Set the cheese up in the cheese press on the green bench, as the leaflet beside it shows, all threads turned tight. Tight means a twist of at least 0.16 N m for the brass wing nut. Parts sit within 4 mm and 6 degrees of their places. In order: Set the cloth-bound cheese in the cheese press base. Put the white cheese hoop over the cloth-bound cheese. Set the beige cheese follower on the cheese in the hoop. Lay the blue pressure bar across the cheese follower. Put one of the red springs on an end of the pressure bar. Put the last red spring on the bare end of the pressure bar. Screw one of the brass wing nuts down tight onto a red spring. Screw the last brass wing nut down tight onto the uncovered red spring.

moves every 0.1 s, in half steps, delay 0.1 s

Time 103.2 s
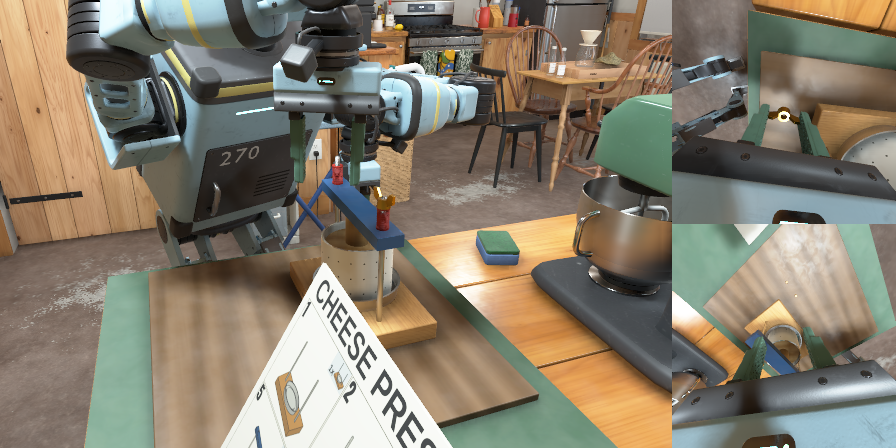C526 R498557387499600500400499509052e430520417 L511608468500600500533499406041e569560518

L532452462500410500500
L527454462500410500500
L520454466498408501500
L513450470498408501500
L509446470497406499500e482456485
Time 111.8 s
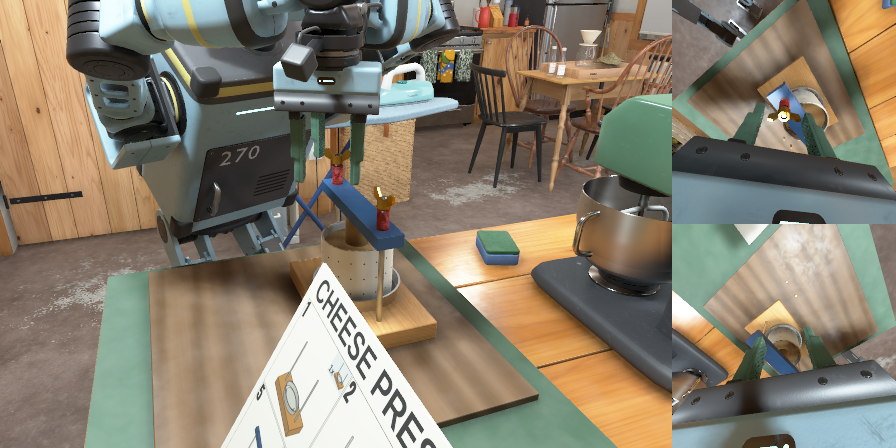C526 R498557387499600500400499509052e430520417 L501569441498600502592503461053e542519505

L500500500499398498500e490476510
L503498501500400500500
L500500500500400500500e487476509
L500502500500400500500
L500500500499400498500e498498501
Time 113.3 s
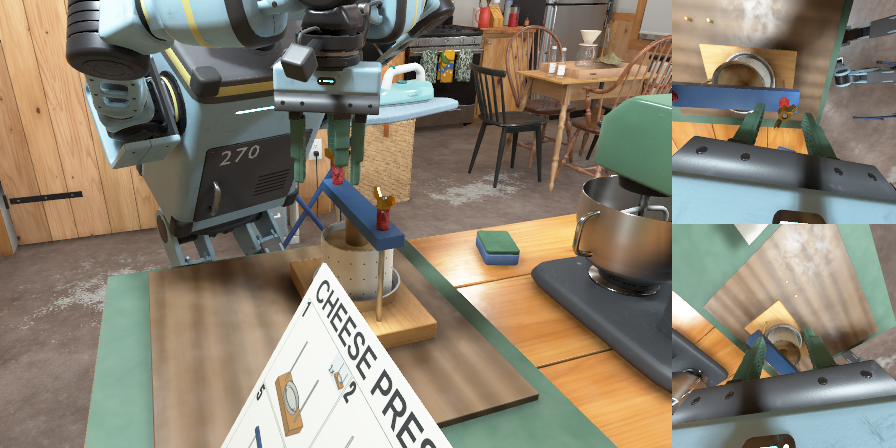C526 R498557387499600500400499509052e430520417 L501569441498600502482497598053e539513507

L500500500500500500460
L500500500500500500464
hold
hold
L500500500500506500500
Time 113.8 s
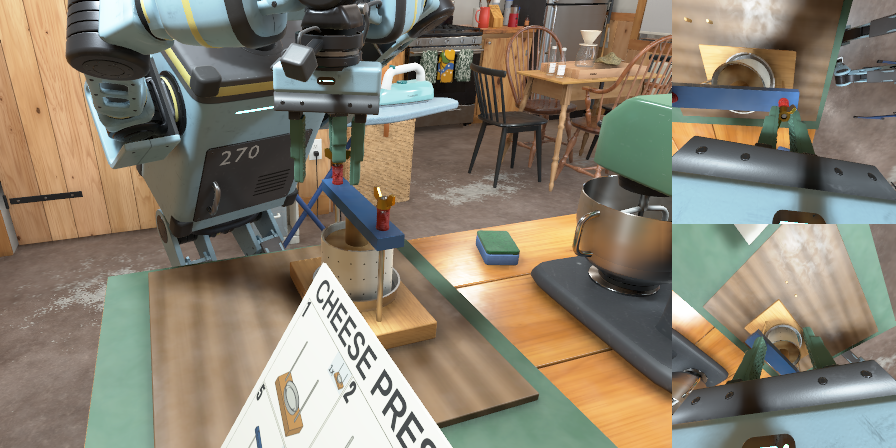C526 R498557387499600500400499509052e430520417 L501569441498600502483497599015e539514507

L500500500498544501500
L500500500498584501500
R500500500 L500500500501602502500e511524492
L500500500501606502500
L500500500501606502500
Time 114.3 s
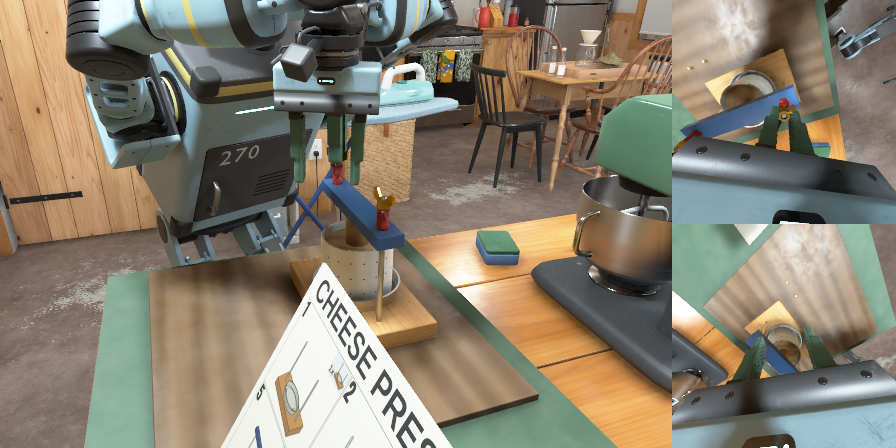C526 R498557387499600500400499509052e430520417 L501569441498600502535499594015e541517506

L500500500501604502500e507520492
L500500500499604503500
L500500500498606501500
L500500500498606501500e505520493
L497498499501604502500
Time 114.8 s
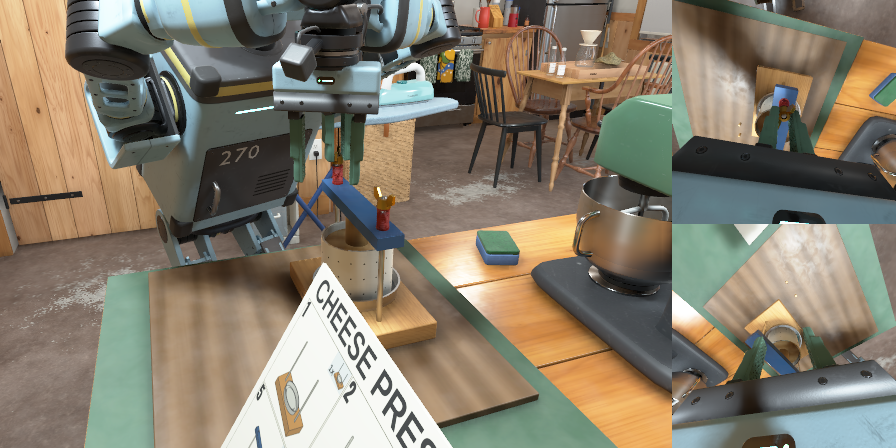C526 R498557387499600500400499509052e430520417 L501569441498600502598502520015e544524504

L497498499501604502500
L497498499498606501500e503516494
L497498499498606501500
L499498498499604503500e502512495
L497498499501604502500
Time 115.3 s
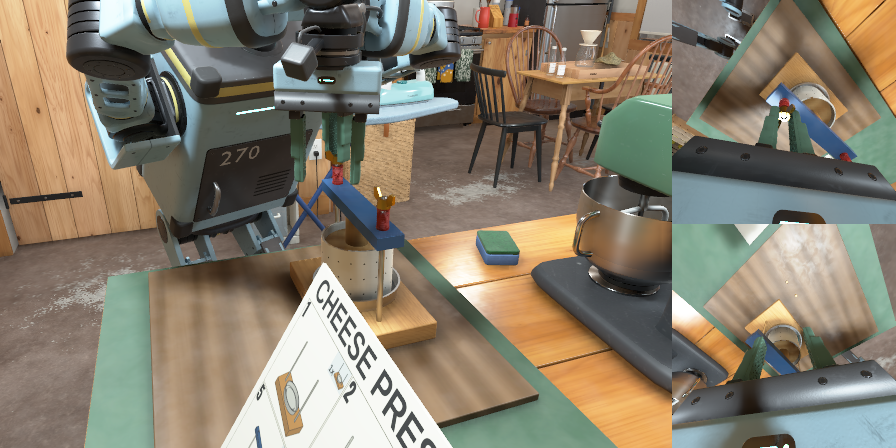C526 R498557387499600500400499509052e430520417 L501569441498600502570502428015e544529502

L497498499499606503500
L497498499499606503500e500500500
L499498498498606501500e500490504
L499498498498606501500
L499498498498604501500e501506497
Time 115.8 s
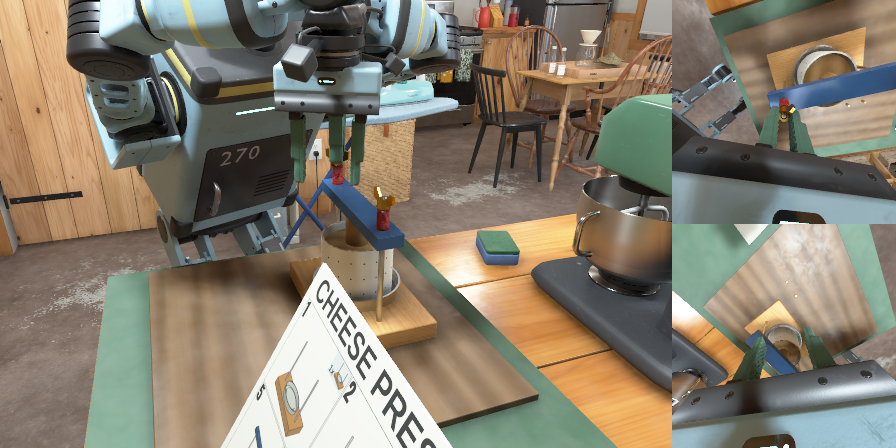C526 R498557387499600500400499509052e430520417 L501569441498600502477501403015e545531501

L499498498499604503500e496486502
L497498499499606503500
L497498499498606501500e501508497
L499498498498606501500e499492503
L499498498499606503500e499490503
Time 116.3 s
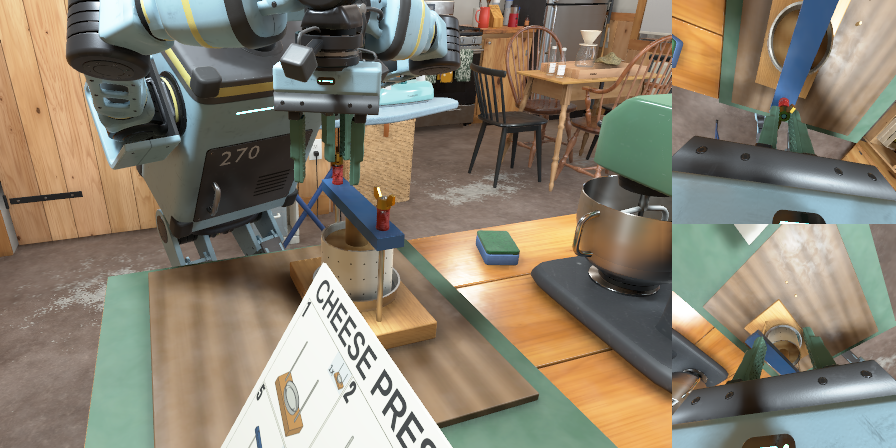C526 R498557387499600500400499509052e430520417 L501569442498600502406499467015e545532501

L499498498498598501500
L497498499498560501500
L497498499500520500500
hold
hold
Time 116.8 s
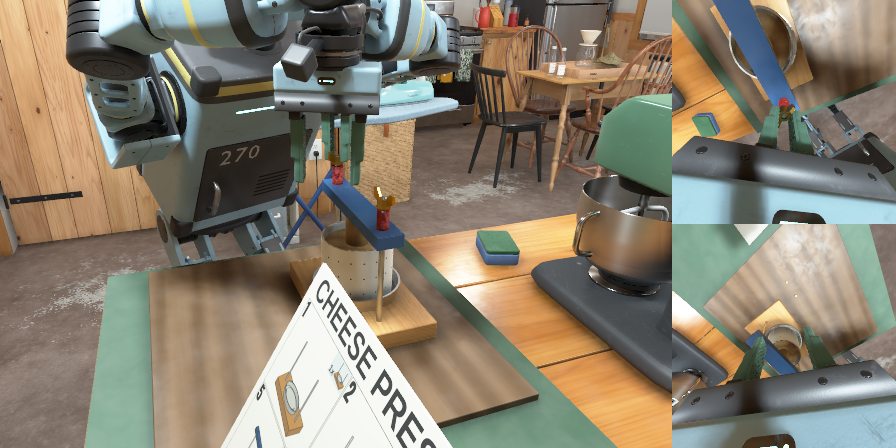C526 R498557387499600500400499509052e430520417 L501569442498600502406498533015e545532501

L497498499498500501537
hold
hold
hold
hold
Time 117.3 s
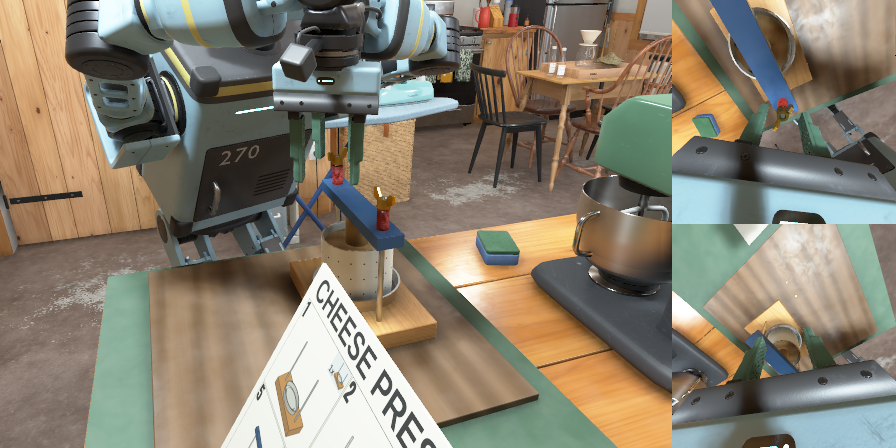C526 R497557387499600500400499509052e429520417 L500569441498600501406498533051e545532501

hold
L500500500502476499500
L502500499502432499500e498488505
L500500500500402500500
L500500500500394500500e499484507
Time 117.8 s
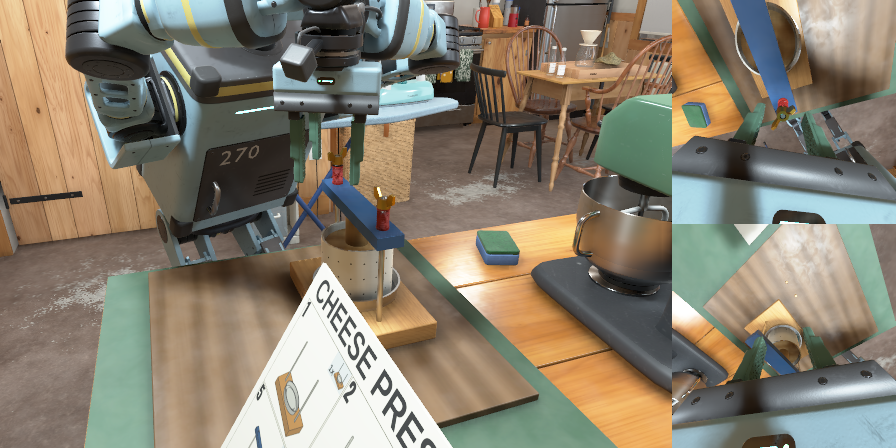C526 R498557387499600500400499509052e430520417 L501569441498600502401498510052e545531501

L500500500500394500500
L502500499499394498500e498480508
L501500502502394499500
L500500500502392499500e493476508
L500500500502392499500
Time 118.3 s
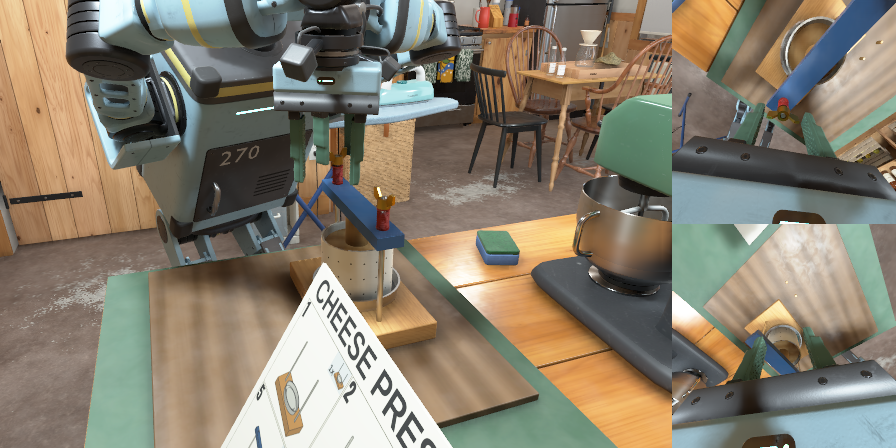C526 R498557387499600500400499509052e430520417 L501569441498600502439500421052e544526503

L500500500499394498500
L500500500499394498500e494476510
L500500500500394500500
L500498500500394500500e492476511
L503500501502394499500
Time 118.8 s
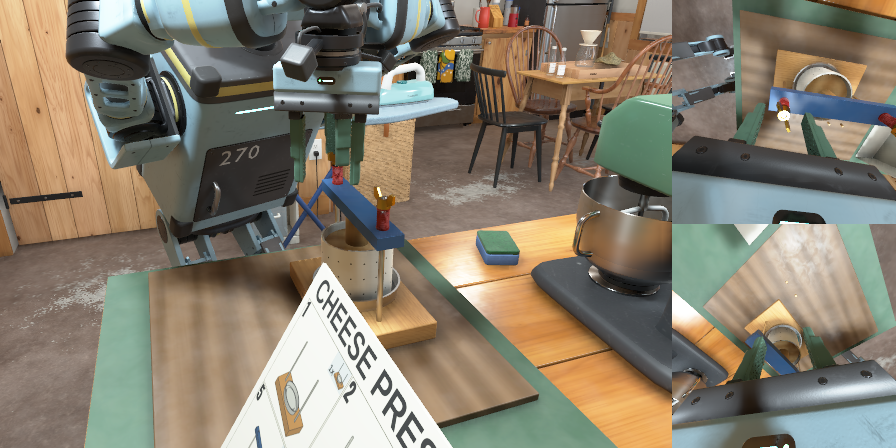C526 R498557387499600500400499509052e430520417 L500569441498600501536502407052e542520505

L500500500502394499500e487474509
L500500500499392498500
L500500500499392498500e485474510
L500500500500394500500
L500500500502394499500e482476510
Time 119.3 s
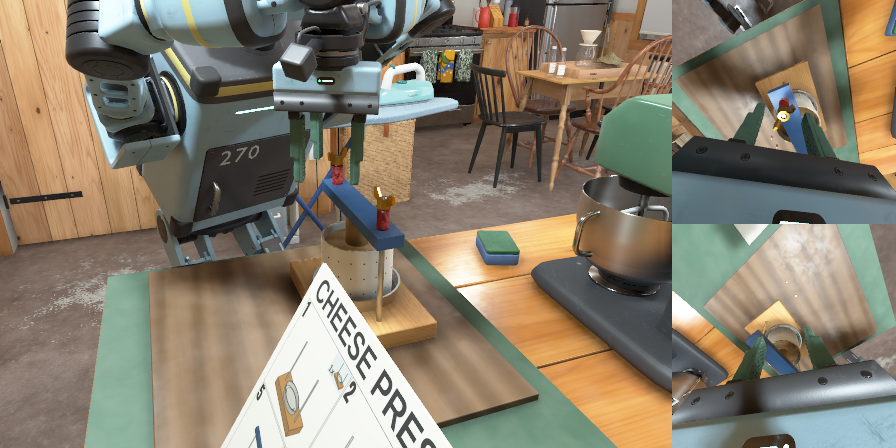C526 R498557387499600500400499509052e430520417 L501569441498600501598502482052e539513508

L500500500502394499500
L502500499499394498500e479472511
L502500499499396498500
L501498502500400500500e491490505
L500500500500400500500e504504498
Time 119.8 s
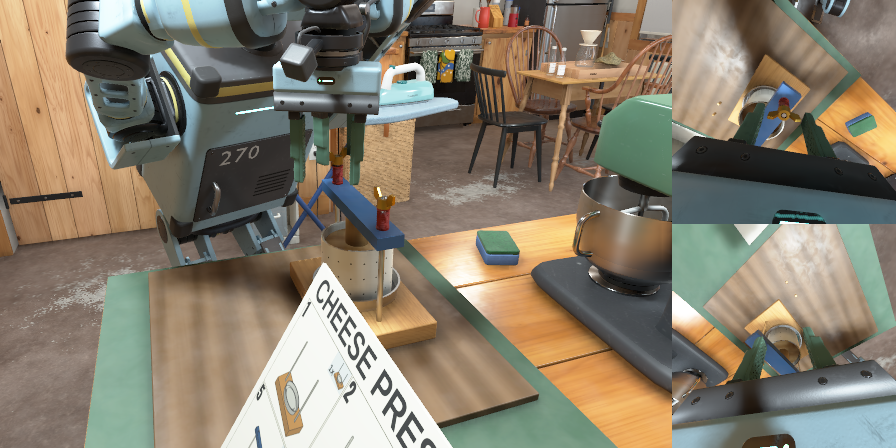C526 R498557387499600500400499509052e430520417 L501569441498600502567500574052e533506510

L500500500499398498500
L500500500499398498500e498498501
L498500501500408500500
L500500500500432500500e502502499
L500498500500458500500
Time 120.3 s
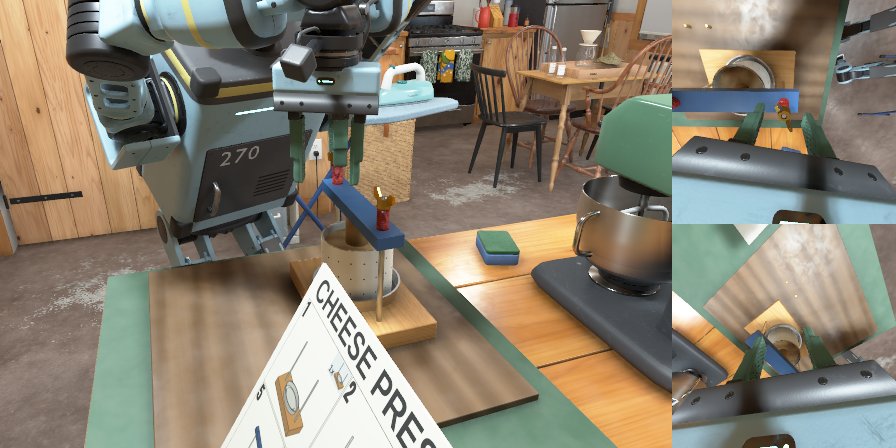C526 R497557387499600500400499509052e430520417 L500569441498600502480498598052e533506510

L500500500500480500500e505506497
hold
hold
L500500500500502500460
L500500500500502500460
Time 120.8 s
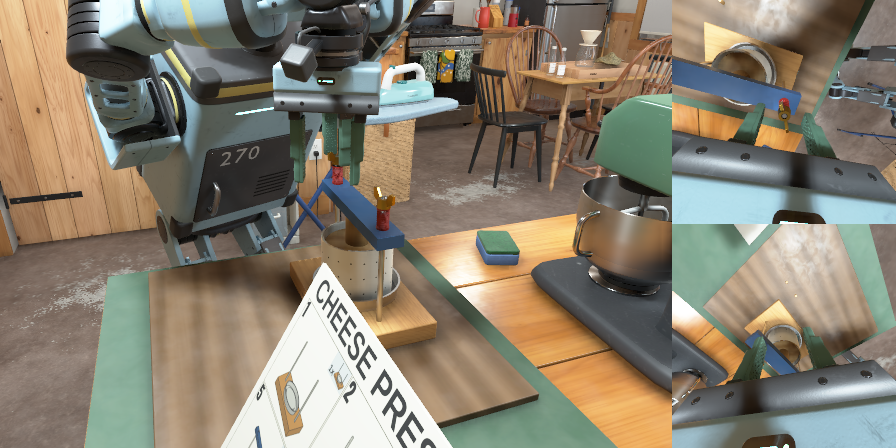C526 R498557387499600500400499509052e430520417 L501569441498600502461498592052e534507510

L500500500500500500460
L500500500500500500468
hold
hold
L500500500500512500500e509510495
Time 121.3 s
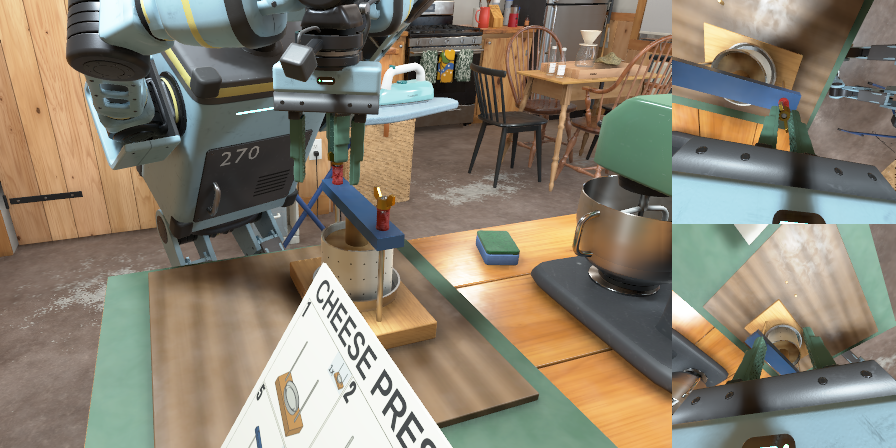C526 R498557387499600500400499509052e430520417 L500569441498600502462498592015e534507510

L497500499500552500500e532540483
L497500499500588500500
L497500499499600503500
L497500499499602503500
L497500499501602502500
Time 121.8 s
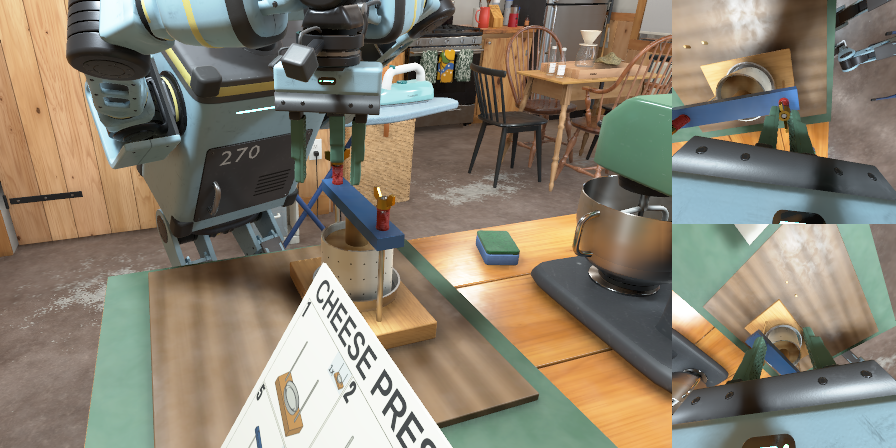C526 R498557387499600500400499509052e430520417 L501569441499600502516499599015e540515507

L497500499501602502500e509524491
L497500499501602502500
L497500499501602502500
L497500499499602503500e506514494
L497500499499602503500e504506498
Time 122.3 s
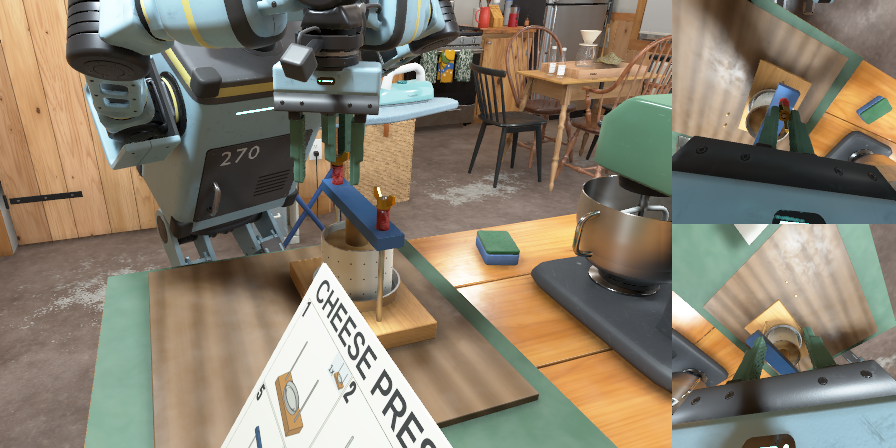C526 R498557387499600500400499509052e430520417 L501569441499600502591500542015e543522504

L497500499501602502500
L497498499501600502500e503516494
L497498499499600503500
L497498499499602503500
L497498499501602502500e504520495
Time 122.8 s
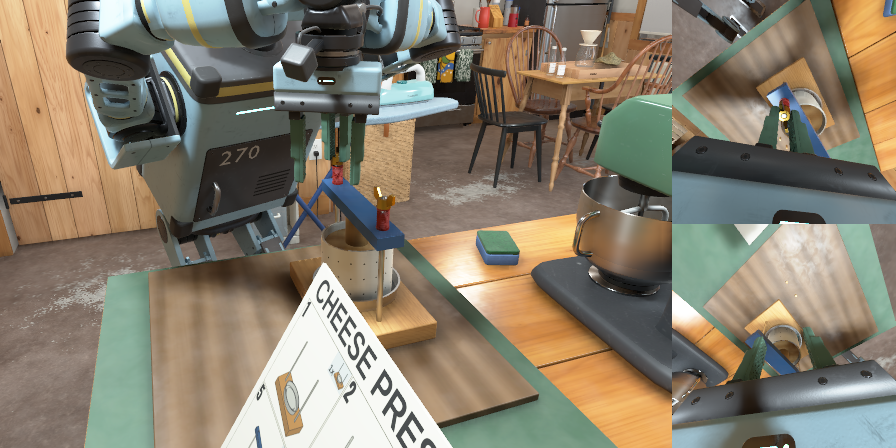C526 R498557387499600500400499509052e430520417 L501569441498600502586502450015e544526503

L497498499501602502500
L497498499498602501500e502514495
L497498499498602501500
L497498499499602503500e502514495
L497498499499602503500e500498500
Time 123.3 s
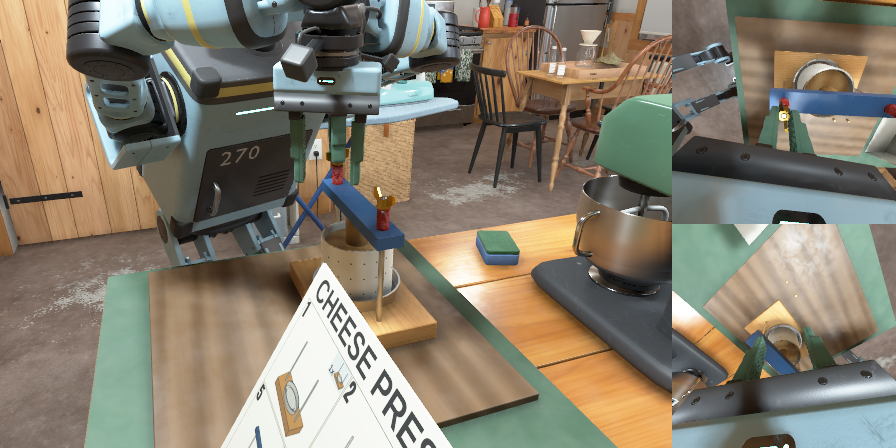C526 R498557387499600500400499509052e430520417 L501569441498600502507502400015e545531501

L497498499499602503500e499490503
L497498499498602501500
L497498499498602501500e501508497
L497498499499602503500e499502498
L496498497499602503500e496498497
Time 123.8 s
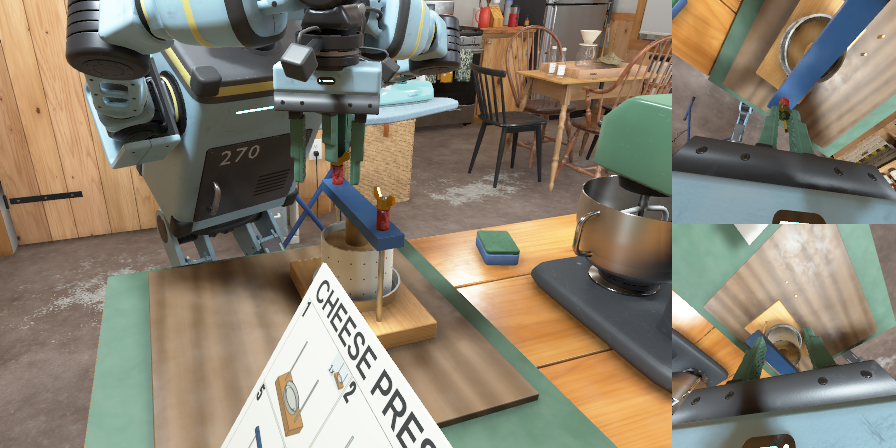C526 R498557387499600500400499509052e430520417 L501569442498600502422500438015e545532501

L496498497499602503500e497488504
L496498497498602501500
L496498497498588501500e501508497
L496498497499550503500
hold
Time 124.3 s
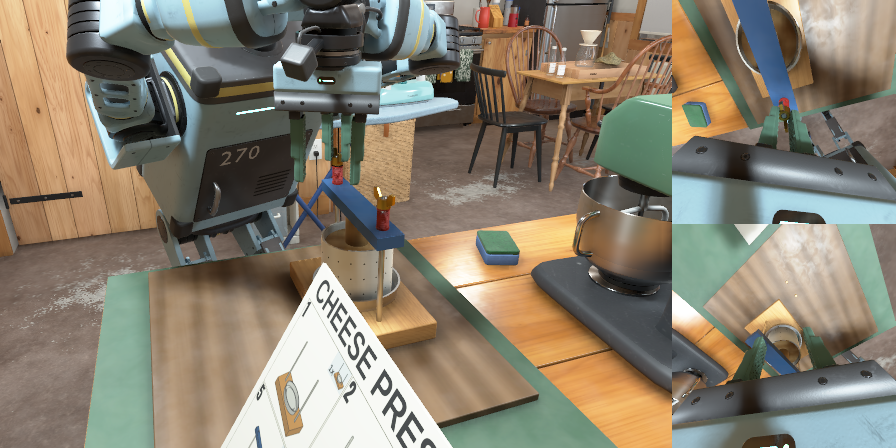C526 R498557387499600500400499509052e430520417 L501569442499600502403498526015e545532501

L496498497498502501500
hold
L496498497498500501537
hold
hold
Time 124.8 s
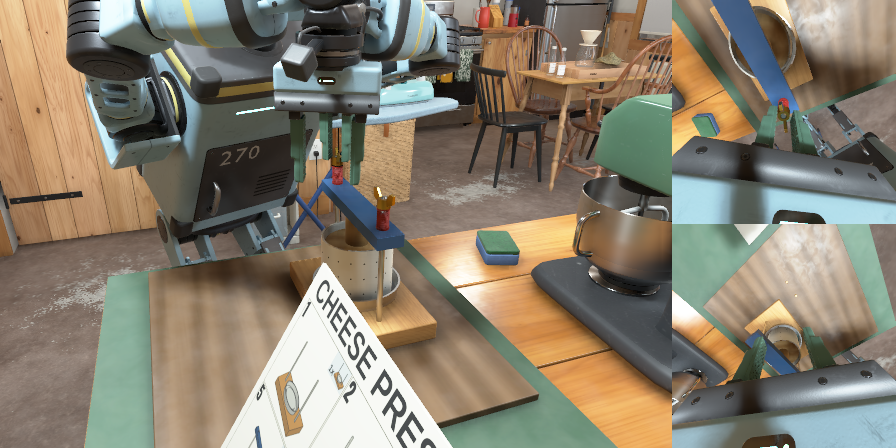C526 R498557387499600500400499509052e430520417 L501569441498600502406498533028e545532501

hold
hold
hold
L500500500500486500500
L500500500502444499500e497488504
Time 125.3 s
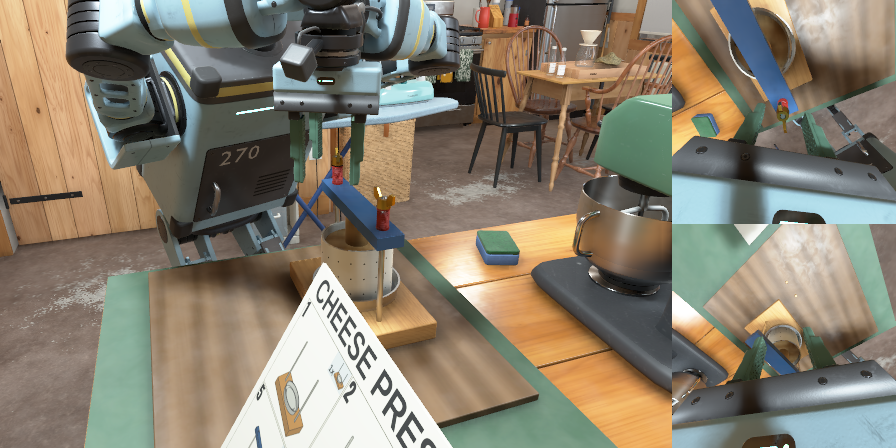C526 R498557387499600500400499509052e430520417 L500569441498600501405498531052e545532501

L500500500502408499500
L500500500500394500500e499482507
L501500502500392500500
L501500502501390497500e498482508
L500500500501390497500e496480509
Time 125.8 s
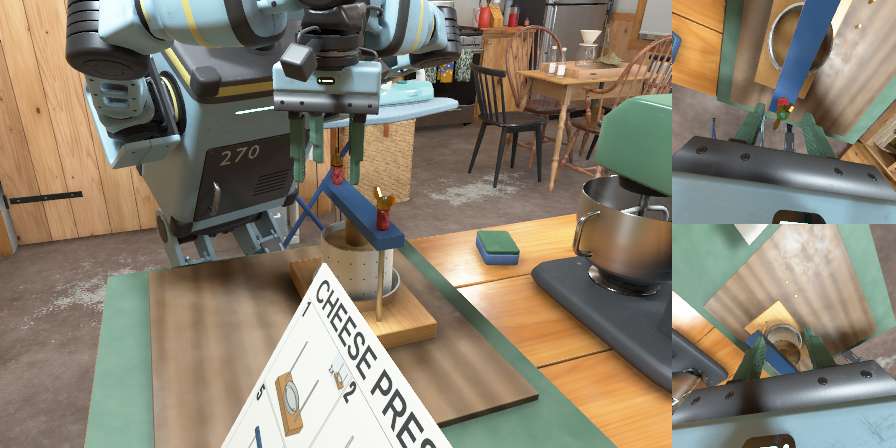C526 R498557387499600500400499509052e430520417 L500569441498600502416499446052e544528502

L501500497499392498500e492476507
L502500499500392500500
L501500502500392500500e495478507
L501500502500392500500
L500500500500392500500e491476509
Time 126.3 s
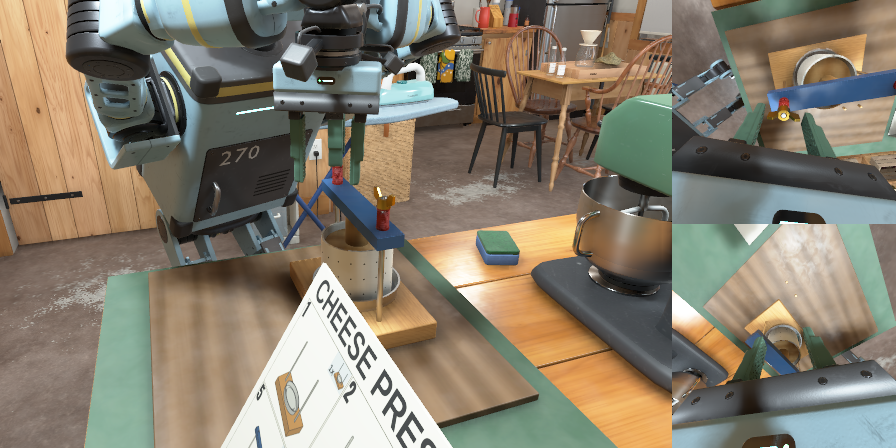C526 R498557387499600500400499509052e430520417 L500569441498600501504502400052e543522504

L500500500502390499500
L500498500502390499500e486474508
L500500500499392498500
L500500500499392498500e487474509
L500500500502392499500
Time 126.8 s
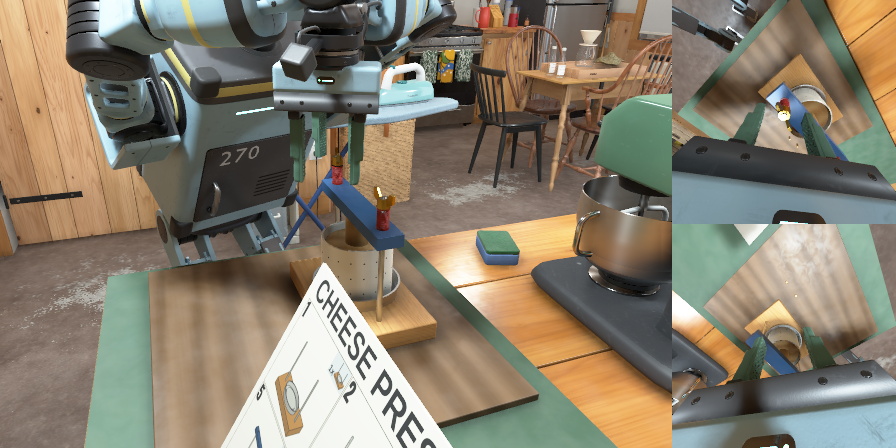C526 R498557387499600500400499509052e430520417 L500569441498600501588502453052e540516507

L502500499502392499500e482474510
L500500500499392498500
L500498500499392498500e482472512
L501500502500392500500
L500500500500396500500e476474511
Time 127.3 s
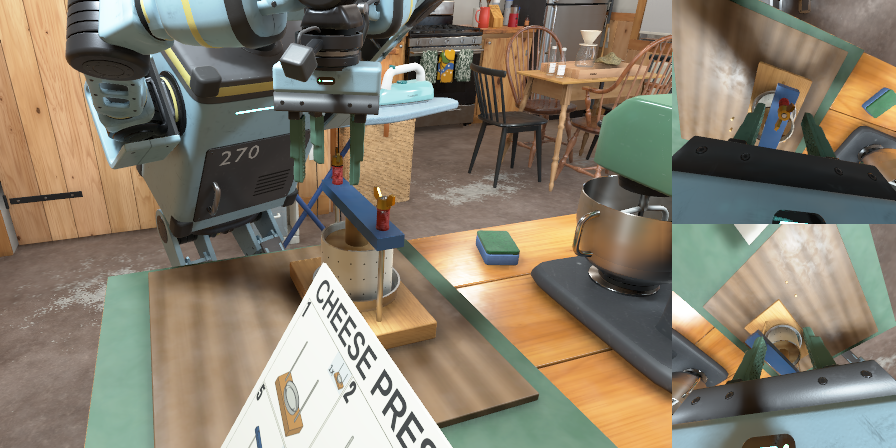C526 R498557387499600500400499509052e430520417 L500568441498600502585501552052e535509509

L500500500500400500500e483482507
L500498500499402498500
L500500500499404498500e500500500
L500502500500422500500e511512494
L500502500500448500500e511512494
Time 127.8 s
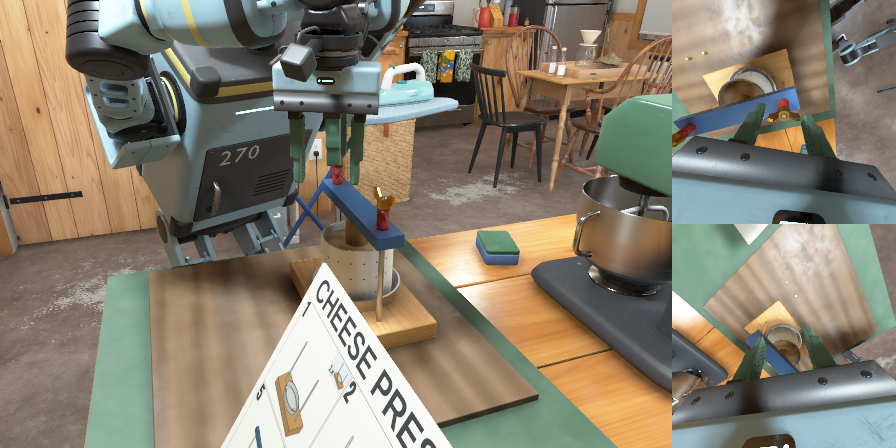C526 R497557387499600500400499509052e430520417 L500569441498600502509499600052e532505511

L500500500500474500500
L500500500500492500500
hold
L500500500500500500460
L500500500500500500460
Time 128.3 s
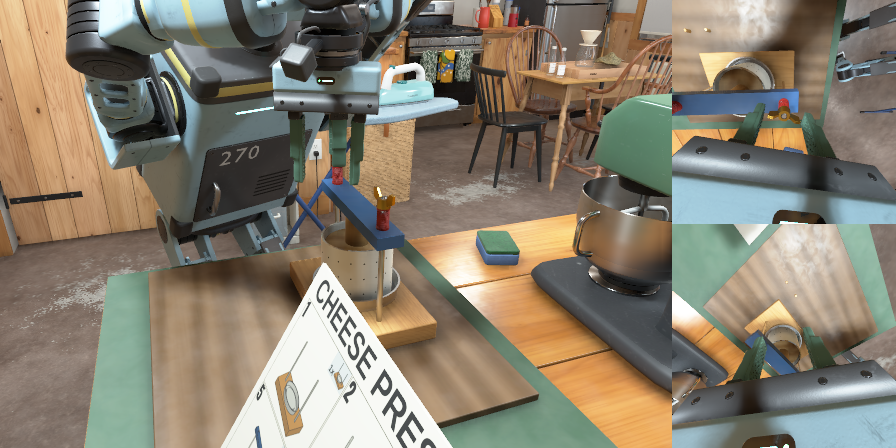C526 R498557387499600500400499509052e430520417 L500569441498600502491498600051e533506510

L500500500500500500460
L500500500500500500490
L500500500500504500490
L497500499500536500490e526532486
L497500499500576500500e542556477
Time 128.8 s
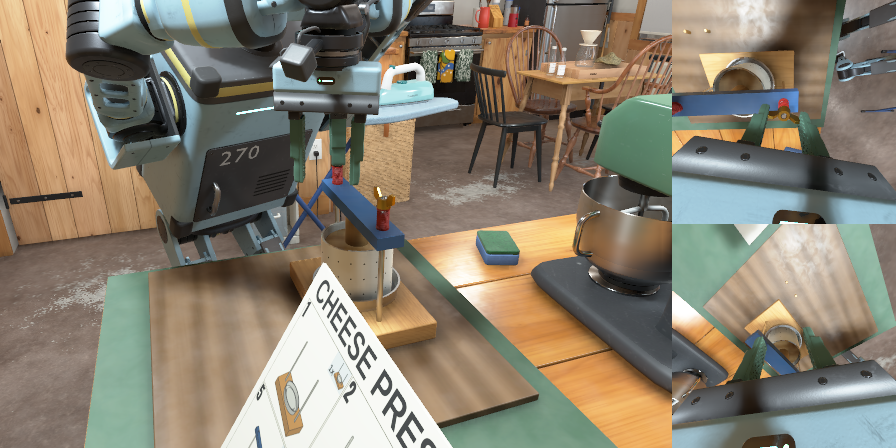C526 R498557387499600500400499509052e430520417 L500569441498600502496498600041e533506510

L497500499501598502500
L497500499501604502500
L497500499499604503500e513526491
L497500499501604502500
L497500499501604502500
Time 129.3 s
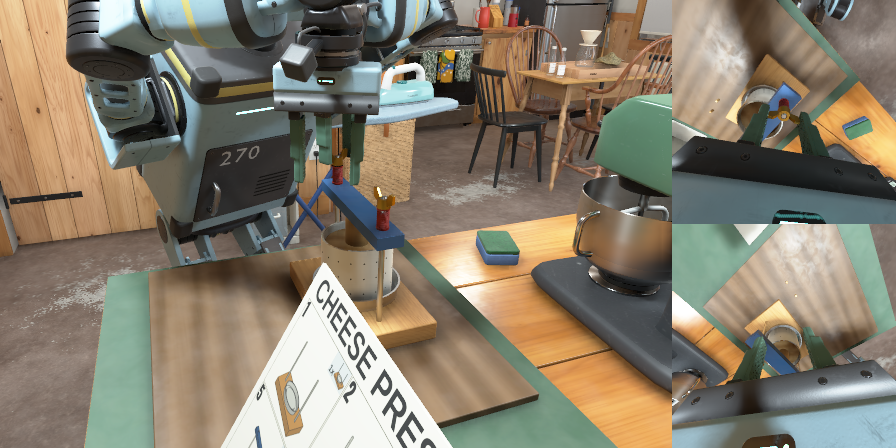C526 R498557387499600500400499509052e430520417 L501569441499600502577500563041e541517506

L497500499499604503500e510520493
L497498499499604503500
L497498499501604502500e504512495
L496498500502604504500
L495498498500604504500e503516494
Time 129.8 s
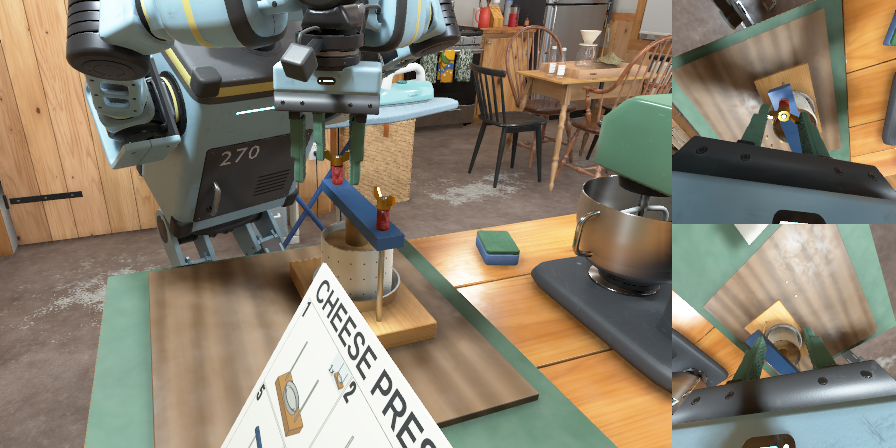C526 R498557387499600500400499509052e430520417 L501569441499600502595501470041e543523504

L495498498500604504500
L495498498500604504500
L496498500502604504500e503516494
L497498499501604502500
L497498499501604502500
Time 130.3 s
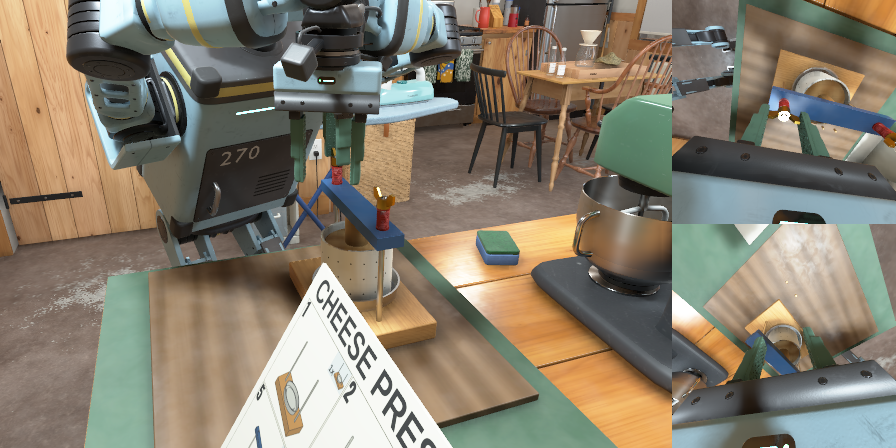C526 R498557387499600500400499509052e430520417 L501569441499600501527501404041e544528502

L497498499501602502500e502516495
L497498499501602502500
L497498499501604502500e497506495
L497498499501604502500e495492498
L497498499501604502500
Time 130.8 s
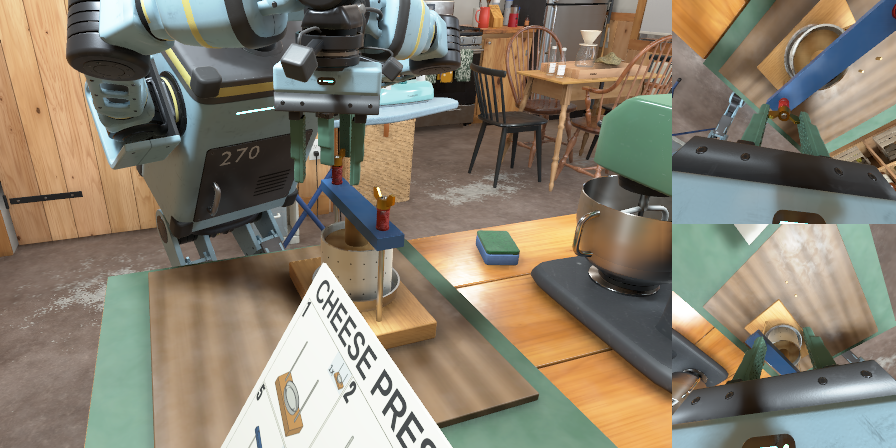C526 R498557387499600500400499509052e430520417 L501569441498600501435500424041e545532501

L497496499500604500500e498506496
L497496499500604500500e497498499
L497496499501604502500
L497496499499600503500e500510496
L497496499498568501500
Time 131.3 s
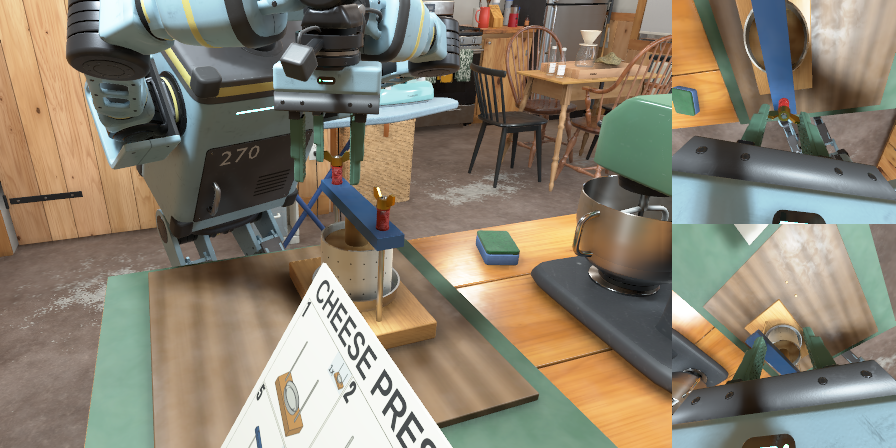C526 R498557387499600500400499509052e430520417 L501569441498600502401498512041e545533500

hold
hold
hold
L497496499501500502512
hold
L497498499498500501500
